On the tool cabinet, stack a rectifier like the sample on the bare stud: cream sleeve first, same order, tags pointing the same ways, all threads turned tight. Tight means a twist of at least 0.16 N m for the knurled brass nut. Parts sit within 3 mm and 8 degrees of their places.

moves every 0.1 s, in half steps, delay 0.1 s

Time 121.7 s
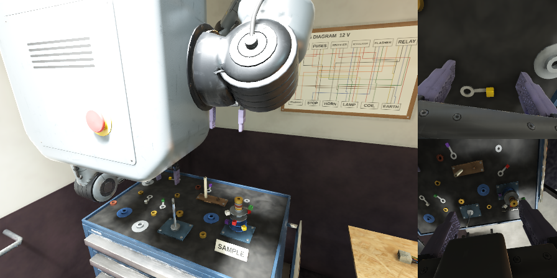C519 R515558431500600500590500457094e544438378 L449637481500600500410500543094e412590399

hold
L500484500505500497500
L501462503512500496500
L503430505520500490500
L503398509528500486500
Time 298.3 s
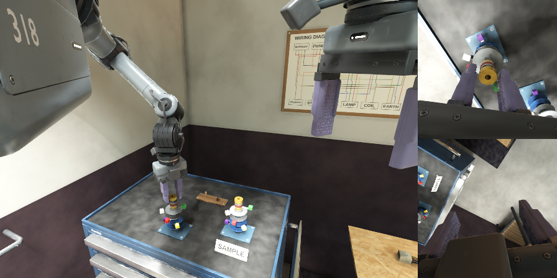C519 R543529310500600500530500405094e524408253 L469608403500600500581500559034e422493440

L498500499500384500500
L500500500500384500500
L500500500500384500500
L500500500500386500500
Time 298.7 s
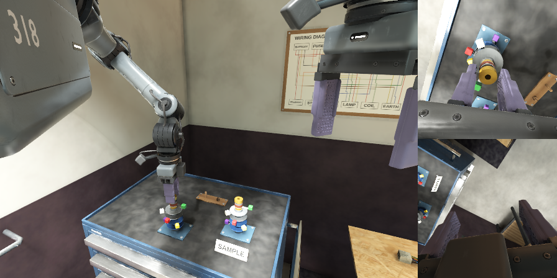C519 R543528310500600500530500405094e524408253 L469608403500600500506500600034e421492440

L500500500500384500500
L500500500500384500500
L500500500500392500500
L500500500500434500500
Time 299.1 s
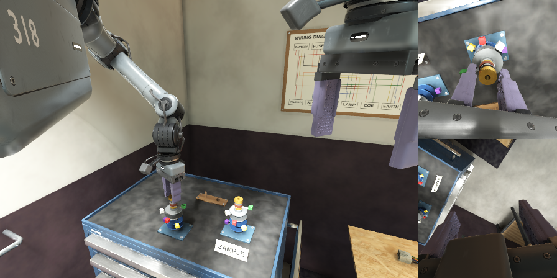C519 R543528310500600500530500405094e524408253 L469608403500600500427500568034e421493440

L500500500500476500500
hold
hold
L500500500500502500466
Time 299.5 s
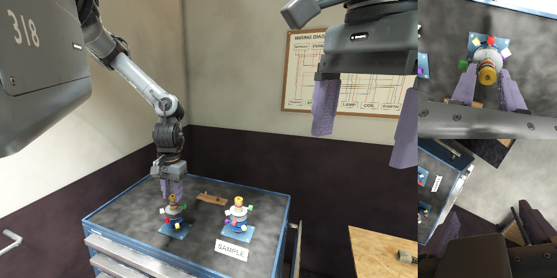C519 R543528310500600500530500405094e524408253 L469608403500600500410500543034e421493440

hold
hold
hold
hold
hold
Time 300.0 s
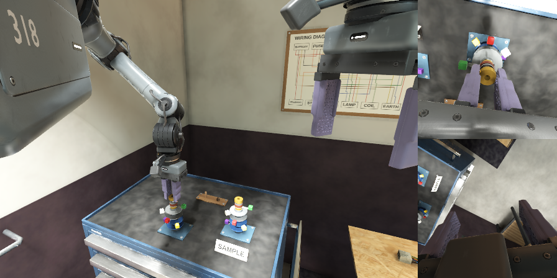C519 R543528310500600500530500405094e524408253 L469608403500600500410500544024e421493440

L500500500500508500500
L500500500500546500500
L500500500500586500500
L500500500500604500500
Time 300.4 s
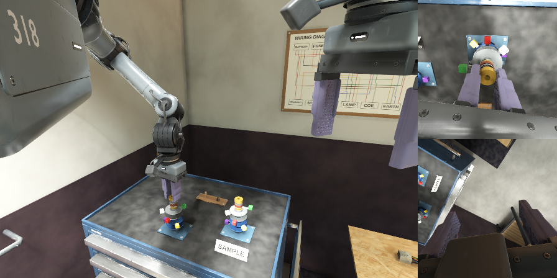C519 R543528310500600500530500405094e524408253 L469608403500600500423500564024e421493440

L500500500500606500500
L502500501500608500500
L502500501500608500500
L503500499500608500500
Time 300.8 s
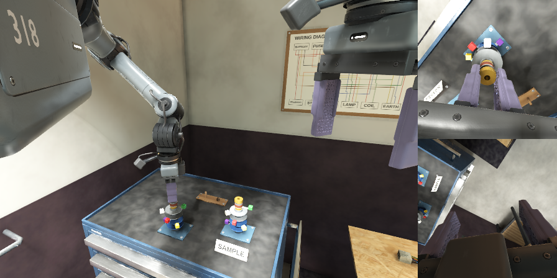C519 R543529310500600500530500405094e524408253 L469608403500600500494500600024e421493440

L503500499500608500500
L501500498500608500500
L501500498500608500500
L501500498500608500500
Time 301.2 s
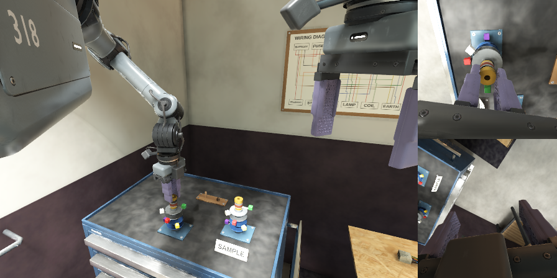C519 R543528310500600500530500405094e524408253 L469608403500600501569500572024e421493440

L501500498499608502500
L501500498499608502500
L501500498500608500500
L501500498500608500500
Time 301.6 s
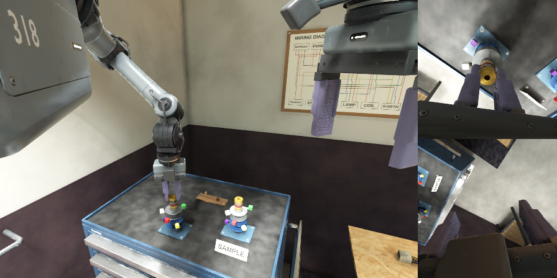C519 R543528310500600500530500405094e524408253 L469608403500600501600500499024e421493440

L501500498499608502500
L501500498499608502500
L499500497500608500500
L499500497500608500500e504496501
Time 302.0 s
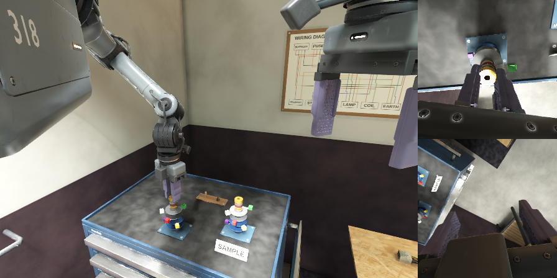C519 R543528310500600500530500405094e524408253 L469608403500600500567500426024e421493440

L499500497499608502500
L499500497499608502500
L499500497500608500500
L499500497500608500500
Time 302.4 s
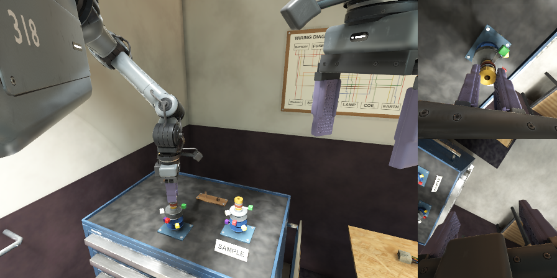C519 R543528310500600500530500405094e524408253 L469608403500600500491500400024e422492440

L498500499500608500500
L498500499500608500500
L498500499500608500500
L500500500500608500500
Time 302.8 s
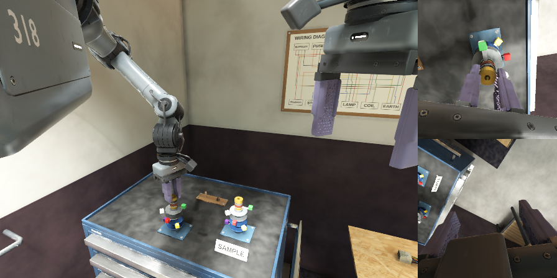C519 R543528310500600500530500405094e524408253 L469608403500600500421500439024e422492440

L500500500500600500500
L500500500500562500500
L500500500500522500500
hold
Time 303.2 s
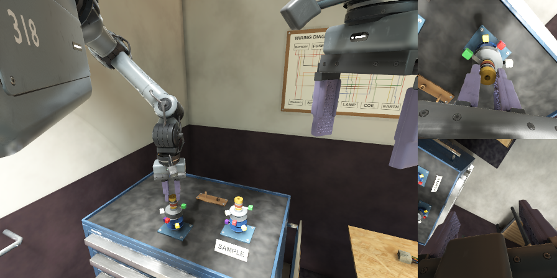C519 R543528310500600500530500405094e524408253 L469608403500600500400500492024e422492440

hold
L500500500500500500510
hold
hold
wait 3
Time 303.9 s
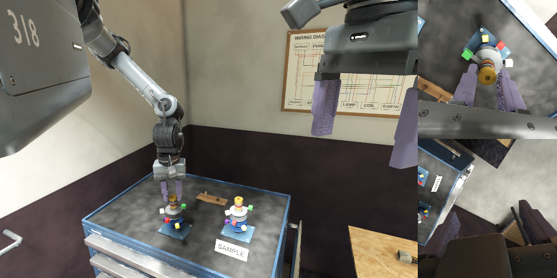C519 R543528310500600500530500405094e524408253 L469608403500600500400500493034e422492440

L500500500500492500500
L500500500500450500500
L500500500500406500500
L500500500500388500500
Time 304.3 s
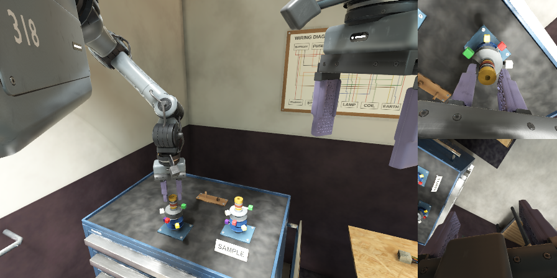C519 R543528310500600500530500405094e524408253 L469608403500600500403500477034e422492440

L500500500500384500500
L500500500500384500500
L500500500500384500500e506496502
L500500500500384500500
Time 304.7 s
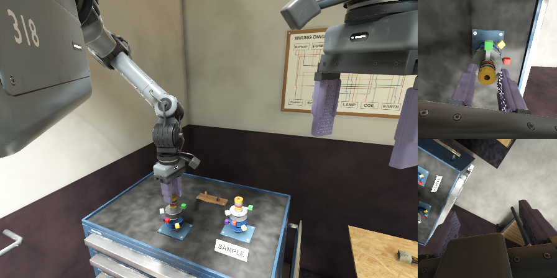C519 R543528310500600500530500405094e524408253 L469608403500600500455500411034e421492440

L502500501500384500500
L498502499500382500500
L500500500500382500500
L500500500500384500500
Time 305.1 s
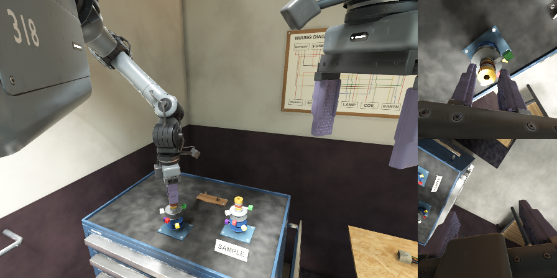C519 R543528310500600500530500405094e524408253 L469608403500600500541500409034e422492440

L502500501500384500500
L500500500500384500500
L498500499500384500500
L500500500500384500500
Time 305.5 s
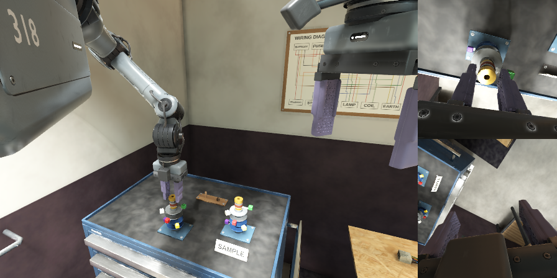C519 R543528310500600500530500405094e524408253 L469608403500600500597500474034e422492440

L500500500500384500500
L500500500500384500500
L500500500500382500500
L500500500500384500500
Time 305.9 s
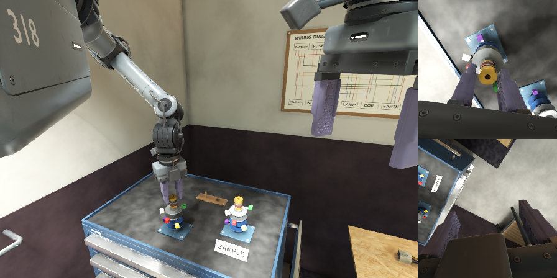C519 R543529310500600500530500405094e524408253 L469608403500600500581500558034e421493440

L500500500500384500500
L500500500500384500500
L499500502500384500500
L499500502500384500500
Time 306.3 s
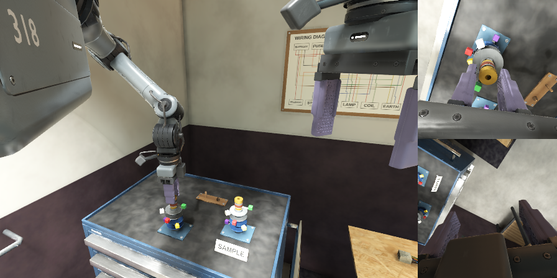C519 R543528310500600500530500405094e524408253 L469608403500600500506500600034e421493439

L500500500500382500500
L501500498500382500500
L500500500500392500500
L500500500500434500500
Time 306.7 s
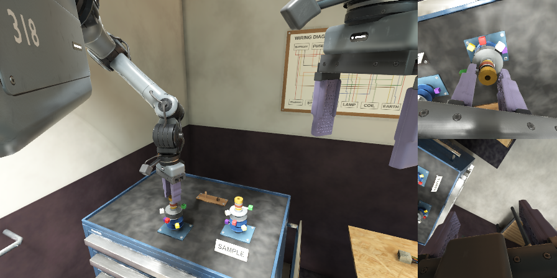C519 R543528310500600500530500405094e524408253 L469608403500600500426500567034e421494439

L500500500500476500500
hold
hold
L500498500500502500466
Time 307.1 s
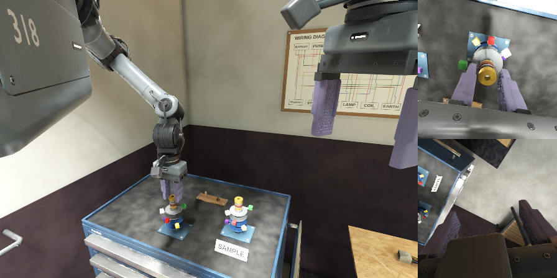C519 R543528310500600500530500405094e524408253 L469608403500600500409499542034e421494439

hold
L500500500
hold
hold
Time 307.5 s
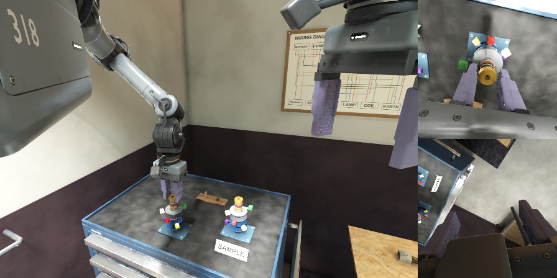C519 R543528310500600500530500405094e524408253 L469608403500600500410499543026e421494439

hold
L500500500500508500500
L500500500500546500500
L500500500498586499500e504494501
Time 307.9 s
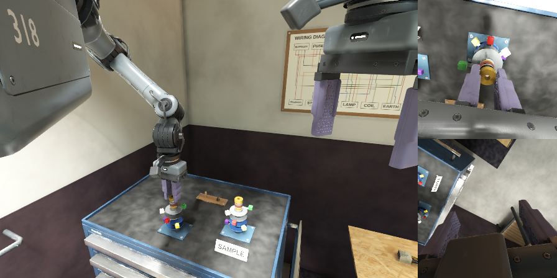C519 R543528310500600500530500405094e524408253 L469608403500600500413499549024e421494439

L500500500498604499500
L500500500500606500500
L500500500500608500500
L501500498500608500500
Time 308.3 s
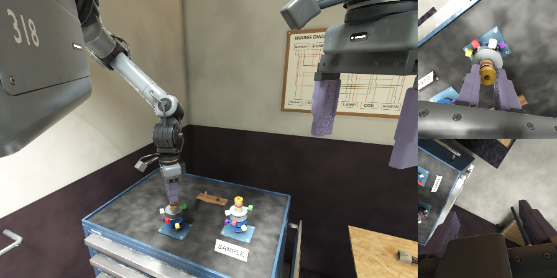C519 R543529310500600500530500405094e524408253 L469608403500600500472500596024e421493440

L501500498500608500500
L501500498500608500500
L501500498500608500500
L501500498499608502500
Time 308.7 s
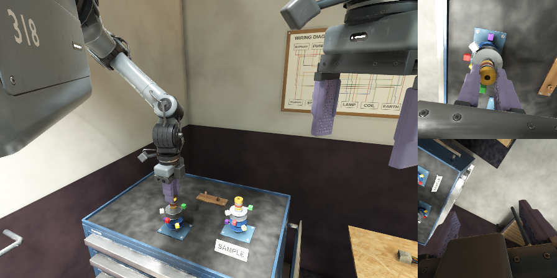C519 R543528310500600500530500405094e524408253 L469608403500600500552500586024e421493440

L501500498499608502500
L501500498500608500500
L501500498498608499500
L501500498497610501500
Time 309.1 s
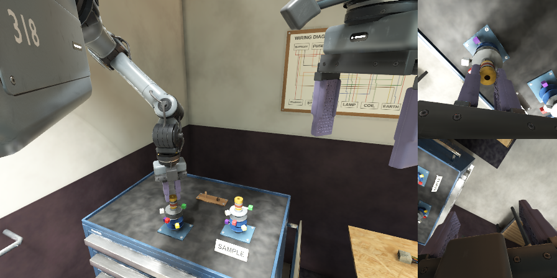C519 R543528310500600500530500405094e524408253 L469608403500600501598500521024e421493440

L501500498500610500500
L501500498500608500500
L501500498500608500500
L501500498500608500500
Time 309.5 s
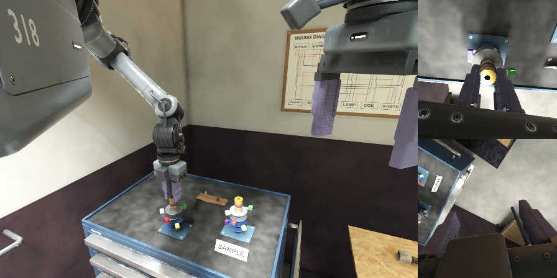C519 R543528310500600500530500405094e524408253 L469608403500600500581500442024e421493440

L499500497500608500500e508496501
L499500497500608500500
L499500497500608500500
L499500497500608500500
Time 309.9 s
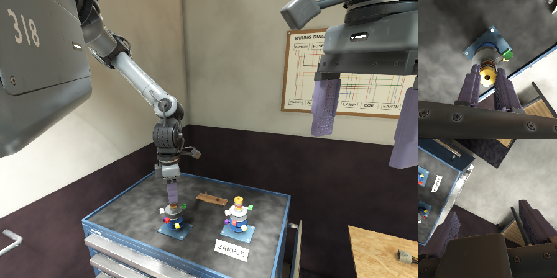C519 R543529310500600500530500405094e524408253 L469608403500600500512500401024e422492440

L499500497500608500500
L499500497500608500500
L498500499500608500500
L500500500500608500500
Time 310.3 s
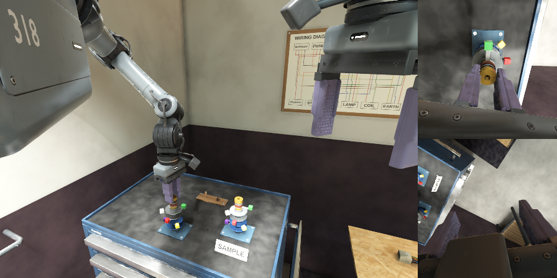C519 R543528310500600500530500405094e524408253 L469608403500600500436500423024e422492440

L500500500500608500500
L500500500500600500500
L500500500500562500500
L500500500500522500500
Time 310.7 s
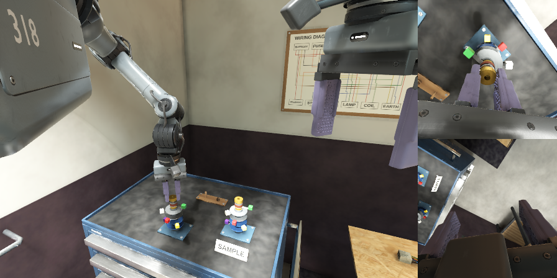C519 R543528310500600500530500405094e524408253 L469608403500600500401500488024e422492440

hold
hold
L500500500500500500510
hold
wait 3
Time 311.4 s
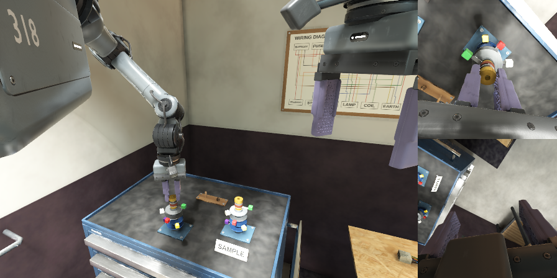C519 R543528310500600500530500405094e524408253 L469608403500600500400500492024e422492440

hold
L500500500500492500500
L500500500500450500500
L500500500500406500500
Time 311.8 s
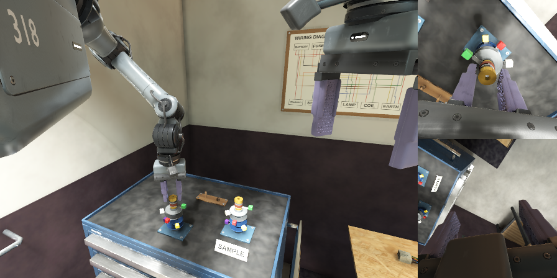C519 R543528310500600500530500405094e524408253 L469608403500600500400500490034e422492440

L500500500500388500500
L500500500500384500500
L500500500502384501500
L500500500502384501500
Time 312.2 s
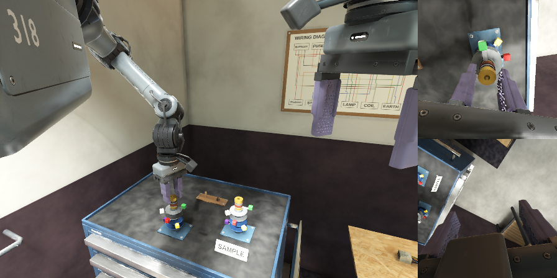C519 R543528310500600500530500405094e524408253 L469608403500600500437500422034e422492440

L500500500500384500500
L500500500500384500500
L500500500500384500500
L500500500500384500500
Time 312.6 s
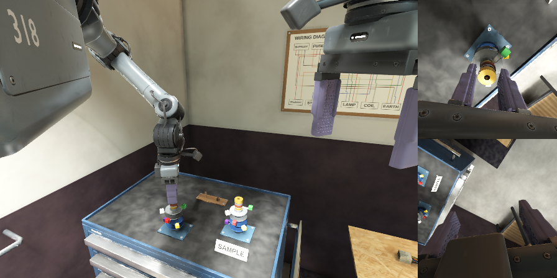C519 R543528310500600500530500405094e524408253 L469608403500600500520500402034e422493440

L499500502500384500500
L500500500500384500500
L500500500500384500500e504496501
L500500500500384500500
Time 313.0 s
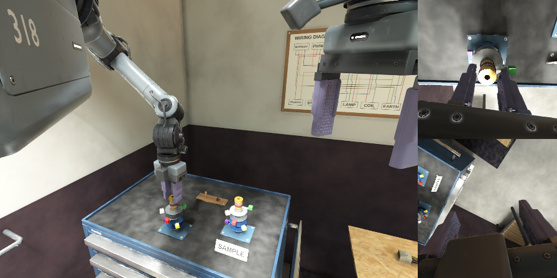C519 R543528310500600500530500405094e524408253 L469609403500600500589500454034e421493440

L500500500502384501500
L498500499500384500500
L500500500500384500500
L499500502500384500500
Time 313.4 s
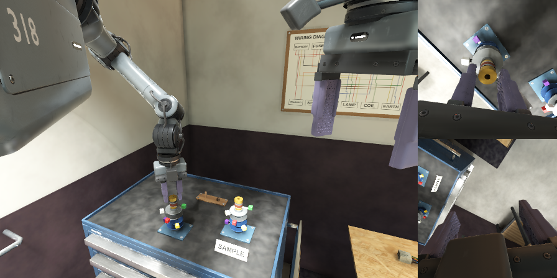C519 R543528310500600500530500405094e524408253 L469609403500600500592500539034e421493440

L503500499500382500500
L500500500500384500500
L500500500500384500500
L498500499500384500500
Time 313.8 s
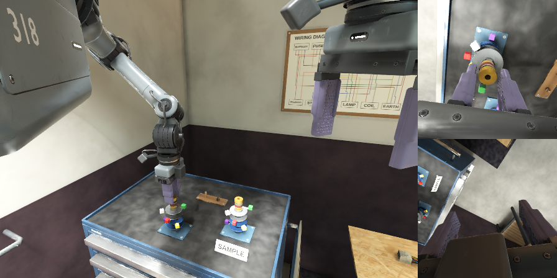C519 R543528310500600500530500405094e524408253 L469609403500600500528500596034e421493439

L500500500500384500500
L500500500500384500500
L500500500500384500500
L500500500500392500500
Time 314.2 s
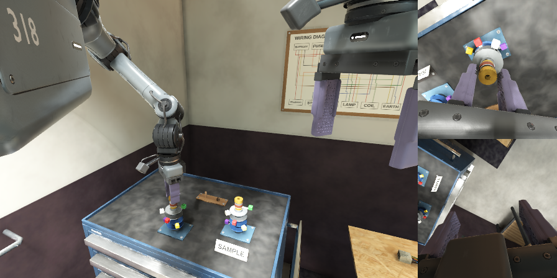C519 R543528310500600500530500405094e524408253 L469608403500600500443500582034e421493439

L500500500500432500500
L500500500500476500500
hold
hold
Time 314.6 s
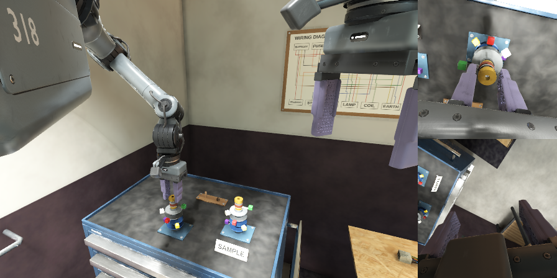C519 R543528310500600500530500405094e524408253 L469609403500600500409500542034e421494439

L500500500500500500466
hold
hold
hold
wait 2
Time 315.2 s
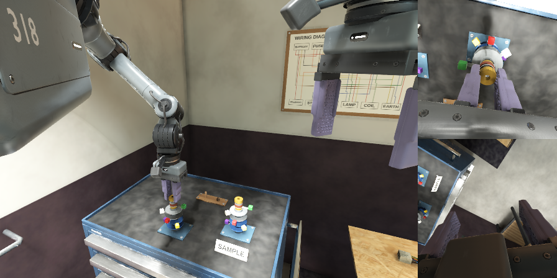C519 R543528310500600500530500405094e524408253 L469609403500600500409500542025e421494439

L500500500500508500500
L500500500500546500500
L500500500500586500500
L500500500500604500500
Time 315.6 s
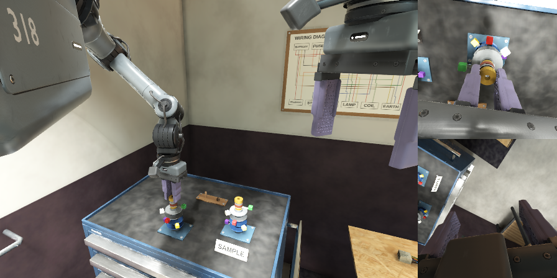C519 R543528310500600500530500405094e524408253 L469609403500600500417500556024e421494439

L500500500500608500500
L500500500500608500500
L501500498500608500500e508498501
L501500498500608500500
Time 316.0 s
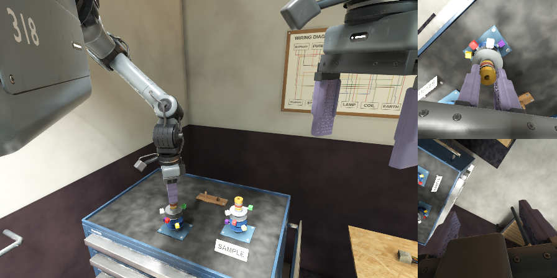C519 R543528310500600500530500405094e524408253 L469609403500600500482500598024e421493439

L501500498500608500500
L501500498500608500500
L501500498500608500500
L501500498500608500500
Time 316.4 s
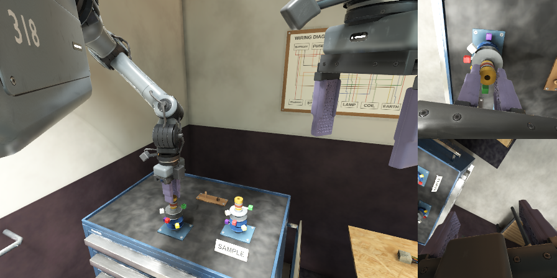C519 R543528310500600500530500405094e524408253 L469609403500600500560500580024e421493440

L501500498500608500500
L501500498500608500500
L501500498500608500500
L501500498500608500500
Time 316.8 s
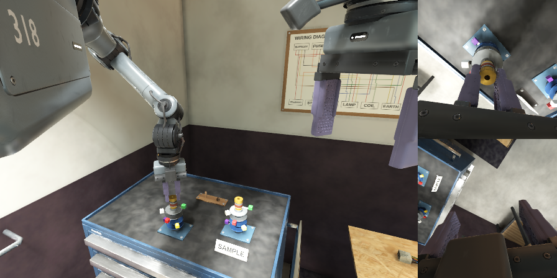C519 R543528310500600500530500405094e524408253 L469609403500600500599500510024e421493440

L501500498500608500500
L501500498500608500500
L501500498502608501500
L501500498502608501500
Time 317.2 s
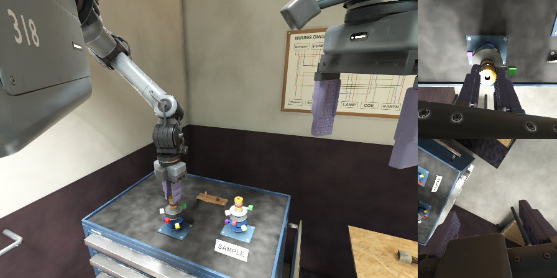C519 R543528310500600500530500405094e524408253 L469609403500600500575500434024e421493440

L501500498500608500500
L501500498500608500500
L499500497500608500500
L501500498500606500500
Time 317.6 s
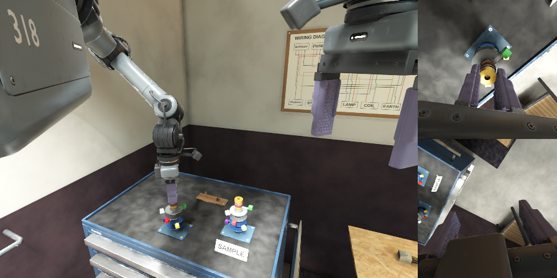C519 R543528310500600500530500405094e524408253 L469609403500600500502500400024e422493440

L501500498500608500500
L501500498500608500500
L500500500500608500500
L500500500500608500500e508496501
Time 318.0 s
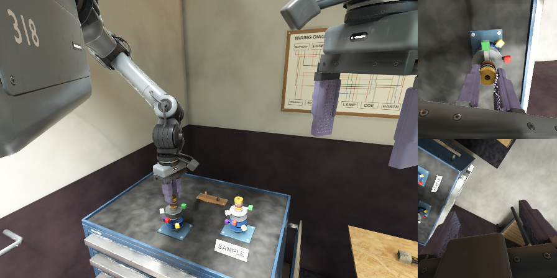C519 R543528310500600500530500405094e524408253 L469609403500600500429500430024e422493440

L500500500500600500500
L500500500500562500500
hold
L500500500500504500500
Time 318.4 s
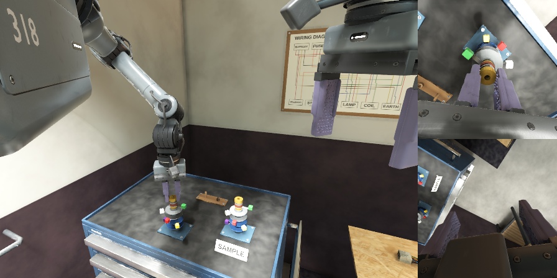C519 R543529310500600500530500405094e524408253 L469609403500600500401500490024e422492440

hold
hold
L500500500500500500510
hold
hold
